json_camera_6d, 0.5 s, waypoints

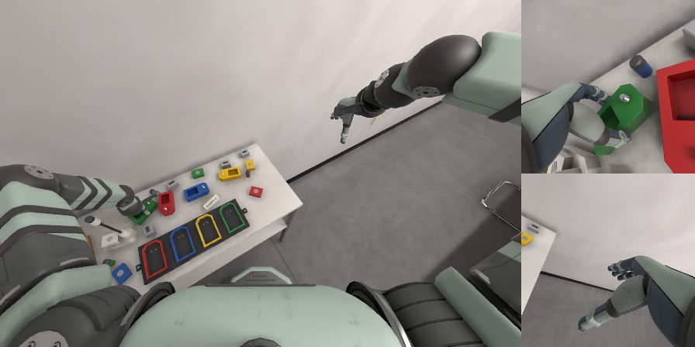R 223 -131 497, 0 56 83, 0 -83 56, 81, tips 13 -10 103, 18 89 104, 3 90 105, -11 90 102. L -520 161 767, 0 56 83, 88 39 -27, 55, tips 13 -6 105, 20 -73 106, 6 -74 105, -9 -34 55. Base. Head 0 56. Camera 1554, 0 -56 -83
{"right": {"position": [0.223, -0.131, 0.497], "rotation": [-1.000, 0.000, -0.001, -0.001, -0.830, 0.558], "gripper": 0.081, "thumb": [0.013, -0.010, 0.103], "index": [0.018, 0.089, 0.104], "middle": [0.003, 0.090, 0.105], "ring": [-0.011, 0.090, 0.102]}, "left": {"position": [-0.520, 0.161, 0.767], "rotation": [0.477, -0.728, 0.492, 0.879, 0.393, -0.271], "gripper": 0.055, "thumb": [0.013, -0.006, 0.105], "index": [0.020, -0.073, 0.106], "middle": [0.006, -0.074, 0.105], "ring": [-0.009, -0.034, 0.055]}, "base": [0.000, 0.000, 0.000], "head": [-0.002, 0.977]}

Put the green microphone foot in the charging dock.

{"right": {"position": [0.223, -0.131, 0.497], "rotation": [-1.000, 0.000, -0.002, -0.001, -0.830, 0.557], "gripper": 0.081, "thumb": [0.013, -0.010, 0.103], "index": [0.018, 0.089, 0.104], "middle": [0.003, 0.090, 0.105], "ring": [-0.011, 0.090, 0.102]}, "left": {"position": [-0.520, 0.156, 0.758], "rotation": [0.458, -0.736, 0.499, 0.889, 0.376, -0.261], "gripper": 0.036, "thumb": [0.016, -0.039, 0.098], "index": [0.019, -0.057, 0.104], "middle": [0.004, -0.056, 0.102], "ring": [-0.009, -0.034, 0.052]}, "base": [0.000, 0.000, 0.000], "head": [-0.002, 0.977]}
